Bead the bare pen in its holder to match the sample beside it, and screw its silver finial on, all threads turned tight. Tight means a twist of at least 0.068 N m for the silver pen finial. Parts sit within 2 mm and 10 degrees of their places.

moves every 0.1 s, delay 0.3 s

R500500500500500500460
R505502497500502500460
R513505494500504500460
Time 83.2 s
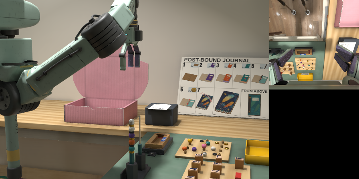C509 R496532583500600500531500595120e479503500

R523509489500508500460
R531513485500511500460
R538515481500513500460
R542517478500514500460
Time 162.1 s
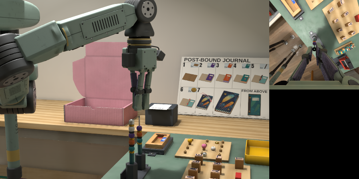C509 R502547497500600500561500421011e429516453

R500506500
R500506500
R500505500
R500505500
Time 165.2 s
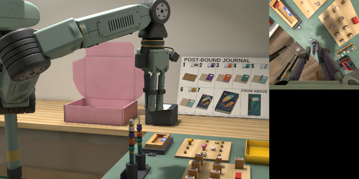C509 R513549503499600500549500413022e439513457

R545520526500517499500
R544520525500517499500
R543520525500517499500
R543520526500517499500
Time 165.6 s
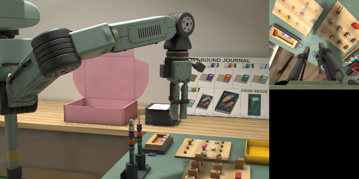C509 R532558513499600500526500403032e456513466

R539518523500516499500
R533516519499515499500
R525515515499513499500
R517516512500512499500
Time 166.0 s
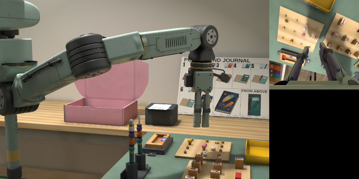C509 R548565522499600500504500400034e473516479

R509522510500511498500
R504526509500509499500
R499523506500507499500
R497516503500505499500
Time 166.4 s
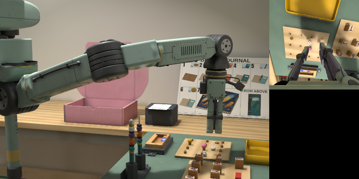C509 R561572530499600500483500401034e482520489

R497507501
R499502501500501500500
hold
hold
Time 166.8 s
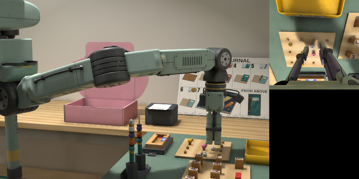C509 R562582533500600500470500405034e483523489

hold
R500501499501499500500
R500503499500498500500
R501505499500498500500
R501506500
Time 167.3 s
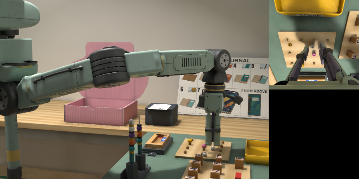C509 R562582533500600500469500405034e483524489

R500506500
R499505500
R500505500
R500505500
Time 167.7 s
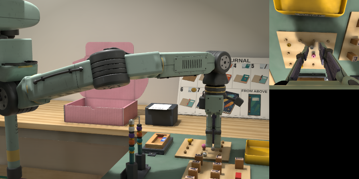C509 R562584533500600500471500404034e483525488

R500506500
R500505500
R500504500
hold
